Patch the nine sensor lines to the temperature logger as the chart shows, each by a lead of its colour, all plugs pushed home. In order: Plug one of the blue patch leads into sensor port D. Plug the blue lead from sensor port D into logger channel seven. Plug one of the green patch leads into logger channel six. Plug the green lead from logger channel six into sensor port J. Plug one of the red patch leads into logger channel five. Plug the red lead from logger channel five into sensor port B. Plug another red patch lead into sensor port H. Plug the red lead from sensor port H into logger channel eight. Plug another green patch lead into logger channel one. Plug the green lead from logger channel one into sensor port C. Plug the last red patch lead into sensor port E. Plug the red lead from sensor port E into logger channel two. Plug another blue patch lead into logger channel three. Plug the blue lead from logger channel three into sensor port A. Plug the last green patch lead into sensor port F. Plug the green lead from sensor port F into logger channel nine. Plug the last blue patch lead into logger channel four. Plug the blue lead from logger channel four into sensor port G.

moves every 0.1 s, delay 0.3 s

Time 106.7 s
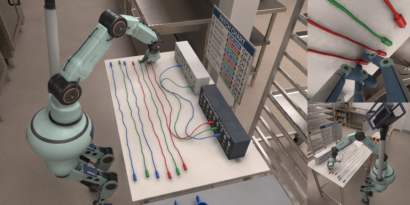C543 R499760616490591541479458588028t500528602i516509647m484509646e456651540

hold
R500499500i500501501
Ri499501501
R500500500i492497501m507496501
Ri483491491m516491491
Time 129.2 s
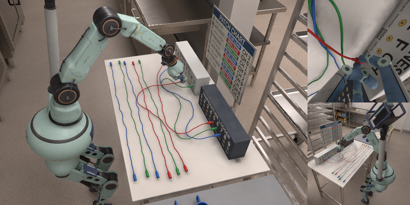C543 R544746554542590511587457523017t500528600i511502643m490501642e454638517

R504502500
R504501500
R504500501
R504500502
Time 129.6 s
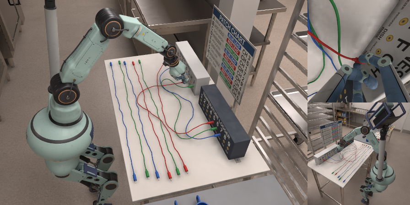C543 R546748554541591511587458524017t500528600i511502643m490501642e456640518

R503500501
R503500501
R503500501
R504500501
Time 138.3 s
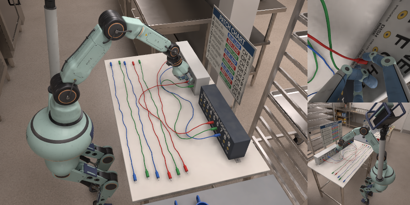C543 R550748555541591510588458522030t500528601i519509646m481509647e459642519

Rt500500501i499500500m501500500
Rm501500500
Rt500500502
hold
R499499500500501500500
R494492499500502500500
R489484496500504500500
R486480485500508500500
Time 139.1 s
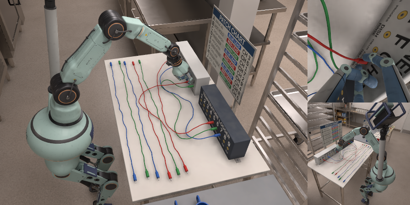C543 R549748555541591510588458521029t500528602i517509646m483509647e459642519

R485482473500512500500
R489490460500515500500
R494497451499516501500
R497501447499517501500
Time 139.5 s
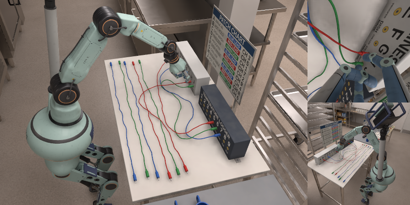C543 R544741549542590505590457511028t500528603i517509646m483509647e452635515

R498502446500518500500
R497502447500517500500
R497501448499517500500
R497501448499517500500
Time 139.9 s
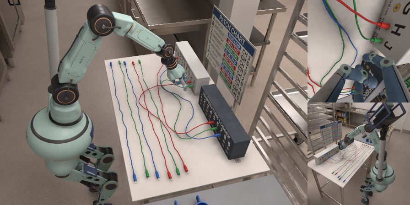C543 R542740526542591495590458488028t500528602i517509646m483509647e448632509

R497502447499517500500
R498501447499517500500
R498501446499517500500
R497502447500517500500
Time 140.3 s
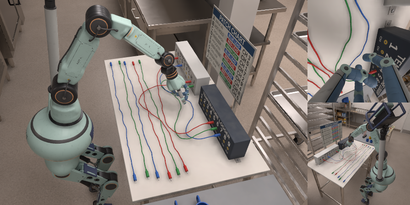C543 R540741503539591484584458466028t500528603i517509646m483509647e447630503

R497502448500517500500
R497501448499517500500
R498501446499517500500
R498501446499517500500
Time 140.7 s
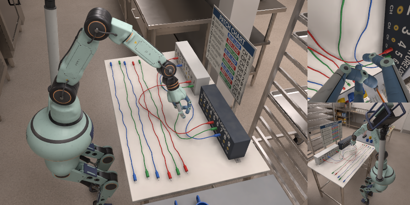C543 R538742479534591475572458445028t500528602i517509646m483509647e449631498

R497501448499517500500
R497501448499517500500
R498502448499517500500
R498503447500517500500
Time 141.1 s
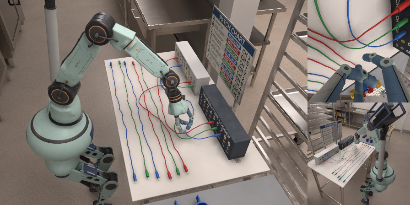C543 R537742455526591467555458428028t500528602i517509646m483509647e452633491

R498505449500516500500
R499513459499515500500
R501522469499513500500
R502523481499508500500
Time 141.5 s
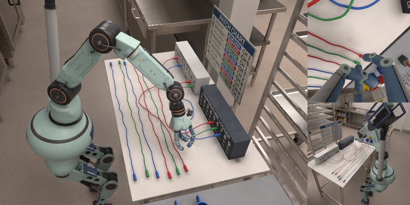C543 R535743432517591462536458416028t500528602i517509646m483509647e458638483

R502518490499504500500
R501510497499502500500
hold
R500500501
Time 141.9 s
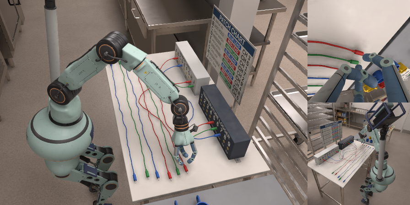C543 R536752422511591459524458413028t500528602i517509646m483509647e464645477

hold
hold
R500502500
R501505500500499499500
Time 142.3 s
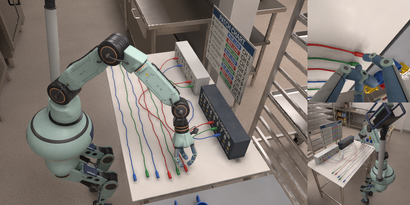C543 R536753422510590459523457413028t500528603i517509646m483509647e465646477

R501506501
R500505501500499500500
R500505501501498500500
R501506500
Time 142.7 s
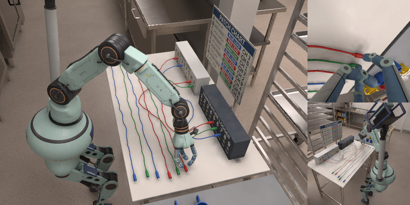C543 R536755422511590459524457413028t500528602i517509646m483509647e465646477

R500506500
R500506500
R500506500
R500504500
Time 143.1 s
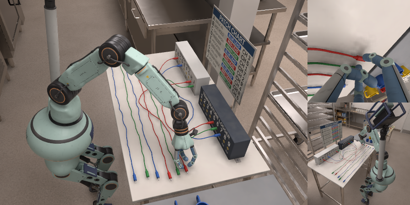C543 R536757422512591460525458413028t500528603i517509646m483509647e466647477

R500503500
R500502500
R500502500
R500502500
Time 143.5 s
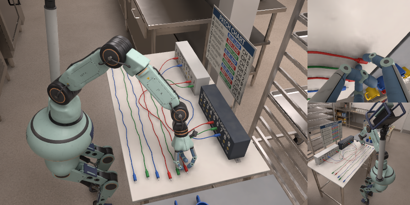C543 R536759422512591460525458413028t500528602i517509646m483509647e467648476

R500500500
hold
hold
hold
hold
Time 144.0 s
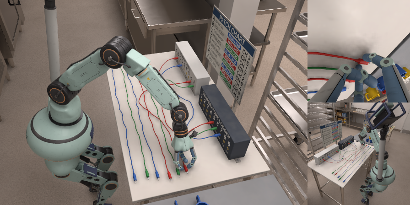C543 R536760422512591460525458413028t500528602i517509646m483510647e467648476

hold
hold
R500499500
hold
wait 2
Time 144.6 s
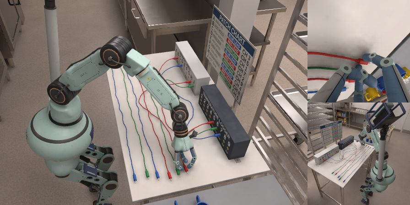C543 R536759422512591460525458413028t500528602i517509646m483510647e467648476

Ri486493494m513493495
Ri484491491m516491491
Ri484491491m516491491
Ri484492490m516492490
Ri483495489m518495489
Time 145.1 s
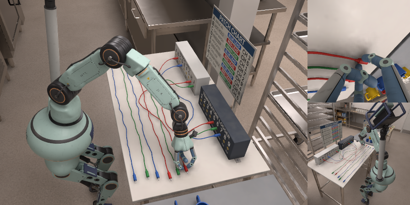C543 R536759422512591460525458413019t500528603i511505644m489505645e467648476

Rm518497490
Rt500500498i483498490m518499490
hold
hold
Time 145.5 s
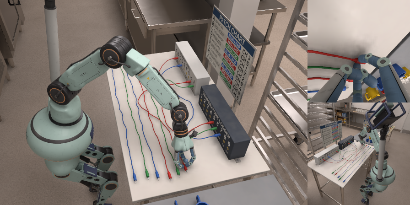C543 R536759422512591460525458413017t500528602i511501643m489501643e467648476

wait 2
R500491500500498500500
R500480500500496500500
R501471501500494500500
R502467502500491500500
R505477505499487500500
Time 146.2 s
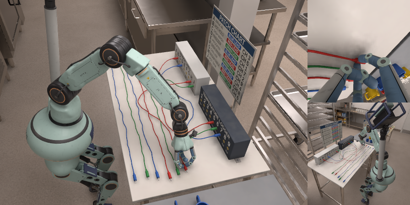C543 R536756422513591460527458413017t500528601i511501643m489501643e465646477

R509489507499484500500
R511495509500482500500
R511497509500481500500
R511498509500481500500
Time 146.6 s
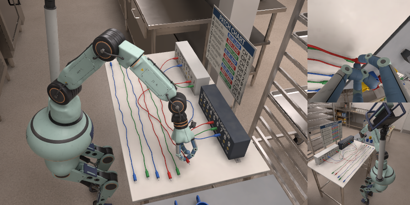C543 R538745424520590462541457419017t500528601i511501643m489501643e460641479

R511498509500481500500
R511497509500482500500
R512497509500481500500
R511497509500481500500
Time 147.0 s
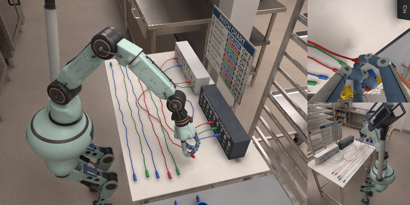C543 R543744428529590469562457434017t500528601i511501643m489502643e459640479

R511498509500482499500
R512497509500481499500
R512497509500481500500
R511498509500481500500
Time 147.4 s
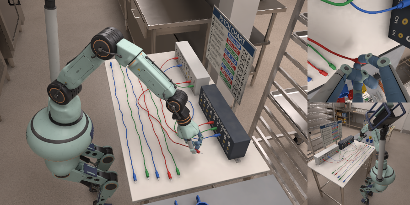C543 R549743433537590478578457455017t500528601i511501643m489502643e459640478

R511498509500481500500
R511498509500481500500
R512497509500481500500
R512498509500481500500
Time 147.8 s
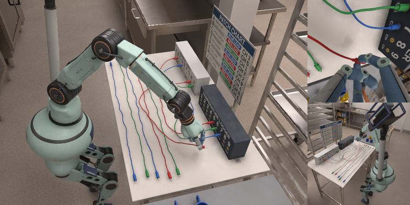C543 R554742437542590489588457478017t500528601i511501643m489502643e460642477

R513500509500482500500
R518505509500483500500
R523511509500485499500
R521513506500490499500
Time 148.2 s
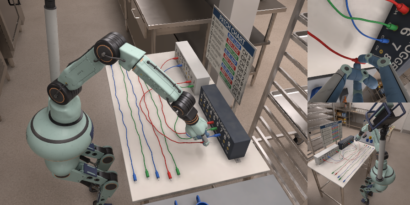C543 R559741441543590501590457504017t500528601i511501643m489502643e463645475

R516511504500494500500
R508506503
hold
hold
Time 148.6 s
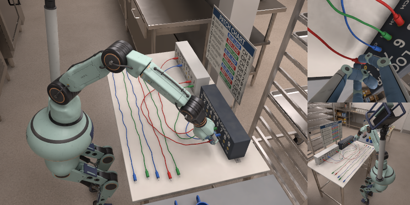C543 R568745445542590509588457521017t500528601i511501643m489502643e470653472

hold
R505503500501501499500
R509506500501501500500
R510505501
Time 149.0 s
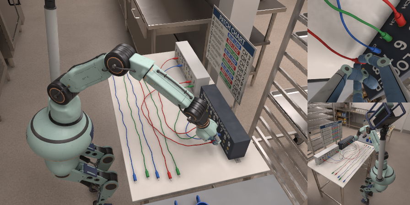C543 R569746445542590510587457522017t500528601i511501643m489502643e471654472

R509503501500501500500
R507501501
R506500501
R506500502
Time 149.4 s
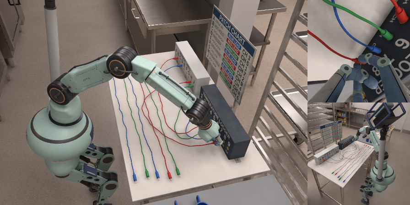C543 R573748446542590510588457521017t500528601i511501643m489502643e473658471

R506500502
R506499502
R507499502
hold
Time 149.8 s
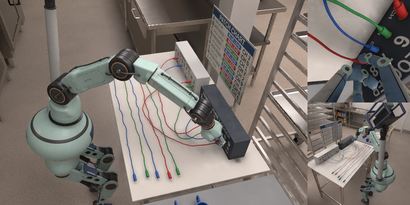C543 R575748446542590510588457521017t500528601i511500642m490501643e475660471

hold
R500500501
R499501500
R499501500
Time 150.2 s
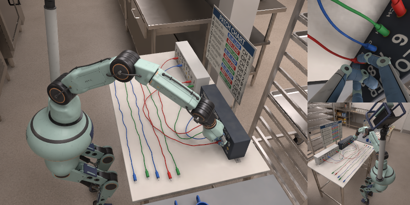C543 R577748446542590510588457520017t500528601i511498642m490499642e475661471

hold
hold
Rt500500499i502503498m498503498
Ri508504499m492504499
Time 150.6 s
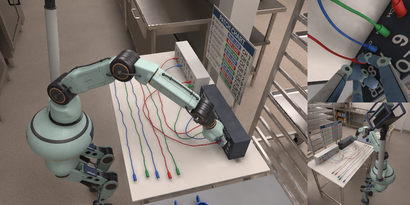C543 R576748446542590510588457521017t500528601i511499642m490500642e475661471

Rt500500501i508504499
Ri508505499m492505499
Rt500500502i504506503m496505503
Ri499505504m500504504
Rt500500501i495502503m504502503
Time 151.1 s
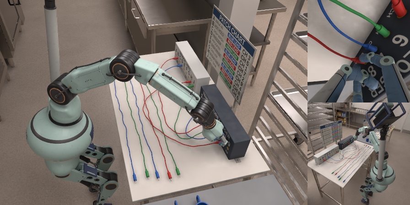C543 R576748446542590510588457521026t500528600i517503641m483504641e475661471

Ri496501503m503502503
Ri499501502
Ri500501502m500501502
hold
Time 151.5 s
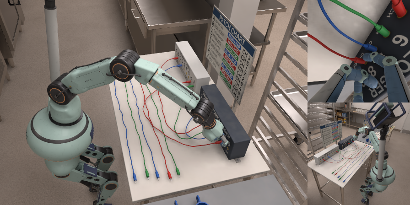C543 R576748446542590510588457521028t500528602i517508644m483508644e475661471

hold
R495501499
R489502498499499501500
R488501497
R491501498
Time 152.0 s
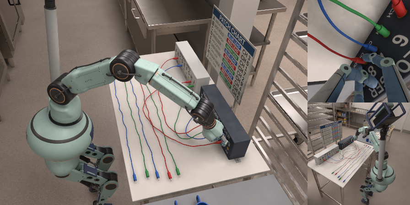C543 R576748446542590510588457521028t500528602i517509646m483509647e475660471

R495501499
hold
hold
Ri492496500m508495500
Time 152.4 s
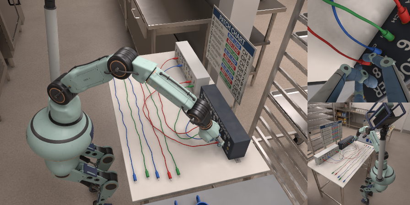C543 R572749445541591510588458522028t500528602i517509646m483509647e473657472

Rm508496501
Ri492496500m509495500
Ri494497500m506497499
Ri491496499m510495497
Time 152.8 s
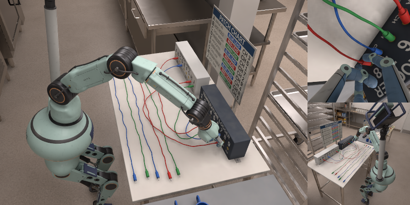C543 R571749445541591510588458522024t500528602i514508647m486508647e473657472

Ri490496498m512495495
Ri488496497m514496495
Rt500500499i487496494m515497493
Ri486498492m515499492
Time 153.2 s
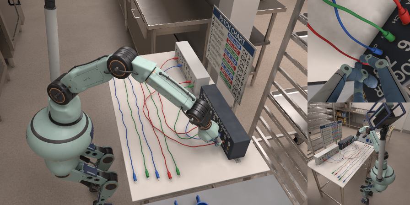C543 R571749445541591510588458522016t500528602i509504648m491504648e473657472

Ri489501494m512502493
hold
hold
R501499500
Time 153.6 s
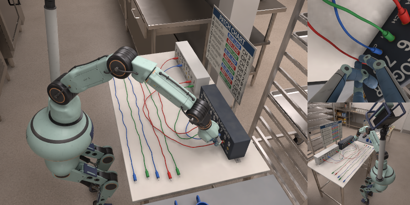C543 R571749445541591510588458522015t500528601i509503648m492503647e473657472

R503498500
R505498501
R507498502
R508498502
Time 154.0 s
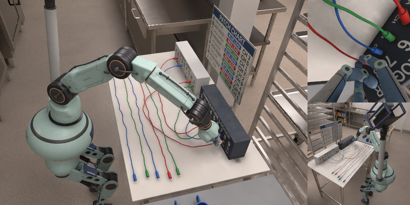C543 R572749445541591510588458522015t500528601i509504648m492503647e473657471

R509499502i497503499m501504501
R510500503i496507499m502508502
R509500503t500500501i494512499m503514503
Rm503515504
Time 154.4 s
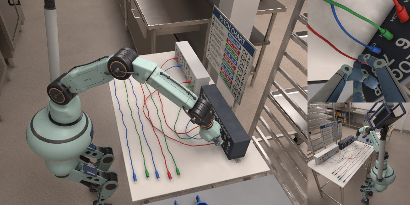C543 R573748445541591510588458522014t500528601i509499646m492499645e474659471

R507500502i495514501m502516504
R506500502i494513501m502516503
hold
Rt500499498i508505500m492504500
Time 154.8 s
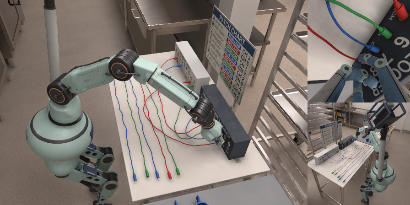C543 R574748446541591510588458522015t500528602i510501646m492500647e474660471

Ri508504500
Rt500500499i508504500m492504500
Ri509504499m493505499
Ri503503500m495505500
Rt500500501i500503500m498504500
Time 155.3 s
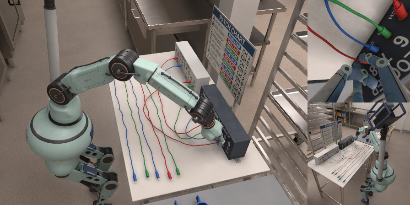C543 R576748446541591510588458522022t500528601i515504646m486503647e475660472

Ri497503501m501503501
Rm502502500
Rt500500501
hold
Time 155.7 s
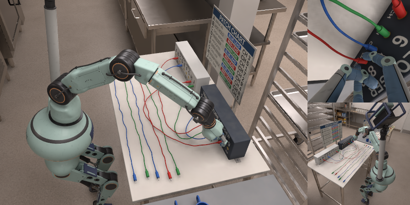C543 R576748446541591510588458522030t500528601i519508646m482508647e475660472

hold
R494492499500502500500
R488484497500504500500
R482480494500508500500
R478482492500513500500
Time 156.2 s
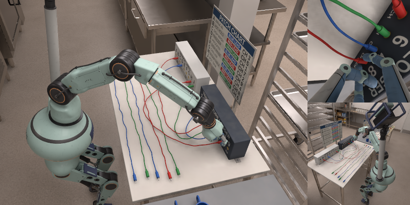C543 R576748446541591510588458521029t500528602i517509647m483510647e474659472

R478490491500516500500
R480498490500518501500
R481502490500518501500
R481501490500519500500
